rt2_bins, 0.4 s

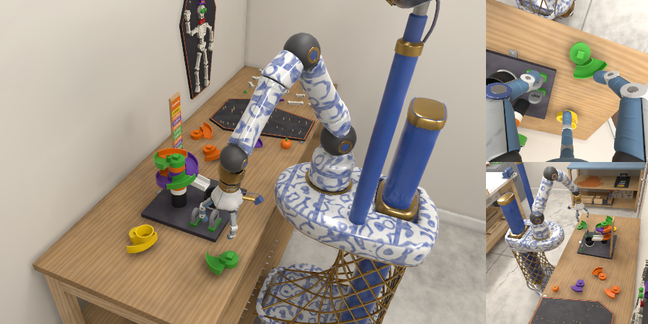R 310 314 150, 12 -3 -99, 24 97 -1, 92, tips 0 -54 147, 47 27 146, -47 27 146. Base. Camera -28 1091 999, 28 -75 -59, -92 -38 5

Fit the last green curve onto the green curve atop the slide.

0 110 138 80 127 127 129 89 128 128 128 128 128 128 128 128 128 128 128 128
